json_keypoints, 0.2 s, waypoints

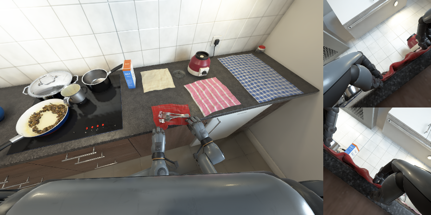R 431 -180 900, 76 31 -58, 54 21 82, 20, tips 17 28 123, 25 64 125, 6 65 124, -14 64 121. L 379 -3 917, 82 3 -57, -57 -1 -82, 0, tips 16 -37 125, 24 -51 125, 6 -50 126, -13 -47 121. Base. Head -2 55. Camera 122 -2 1520, 57 -2 -82, -3 -100 0
{"right": {"points": [339.9, -217.1, 969.1, 419.7, -184.2, 883.4, 441.4, -175.7, 916.3], "thumb": [17.1, 27.7, 123.5], "index": [25.0, 63.9, 124.9], "middle": [5.6, 65.1, 124.5], "ring": [-14.1, 64.3, 120.7]}, "left": {"points": [280.4, -6.3, 985.0, 373.3, -3.3, 908.4, 384.7, -3.1, 924.9], "thumb": [16.4, -37.4, 124.9], "index": [23.8, -50.9, 125.0], "middle": [5.6, -50.3, 125.5], "ring": [-12.6, -47.4, 120.7]}, "base": [0.0, 0.0, 0.000], "head": [-0.033, 0.961]}

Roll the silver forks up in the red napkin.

{"right": {"points": [337.9, -217.1, 971.0, 419.8, -183.3, 888.4, 437.3, -176.4, 915.1], "thumb": [17.0, 30.8, 123.5], "index": [25.2, 60.3, 124.8], "middle": [5.6, 60.1, 124.5], "ring": [-14.1, 60.4, 120.7]}, "left": {"points": [280.5, -6.2, 984.7, 373.4, -3.3, 908.2, 384.8, -3.1, 924.6], "thumb": [18.9, -58.6, 117.1], "index": [22.9, -38.9, 120.4], "middle": [5.6, -44.8, 123.1], "ring": [-13.1, -47.8, 120.4]}, "base": [-0.1, 0.0, 0.000]}
